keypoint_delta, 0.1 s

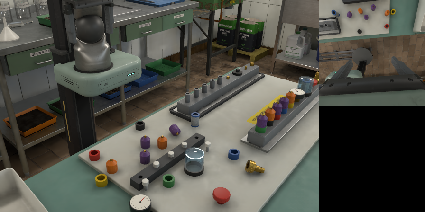R -181 231 830, 0 100 0, -68 0 -74, 110. Camera 542, 0 48 88, 100 0 0

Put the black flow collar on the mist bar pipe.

R500500500473500471527500529
